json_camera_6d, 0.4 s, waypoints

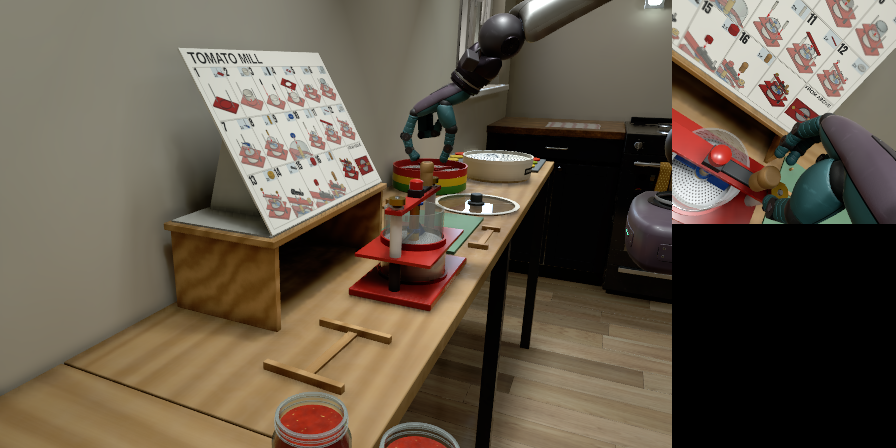R 175 -131 1012, 0 96 28, -89 -13 43, 41, tips 15 19 125, 24 74 125, 6 75 125, -10 39 65, -21 39 60. Base. Camera 395, 0 -96 -29
{"arm": {"position": [0.175, -0.131, 1.012], "rotation": [-0.451, 0.254, -0.856, -0.893, -0.126, 0.433], "gripper": 0.041, "thumb": [0.015, 0.019, 0.125], "index": [0.024, 0.074, 0.125], "middle": [0.006, 0.075, 0.125], "ring": [-0.010, 0.039, 0.065], "little": [-0.021, 0.039, 0.060]}, "base": [0.000, 0.000, 0.000]}

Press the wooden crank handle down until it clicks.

{"arm": {"position": [0.177, -0.142, 1.010], "rotation": [-0.450, 0.253, -0.857, -0.893, -0.123, 0.432], "gripper": 0.041, "thumb": [0.015, 0.018, 0.125], "index": [0.024, 0.074, 0.125], "middle": [0.006, 0.075, 0.125], "ring": [-0.010, 0.040, 0.066], "little": [-0.021, 0.039, 0.060]}, "base": [0.000, 0.000, 0.000]}
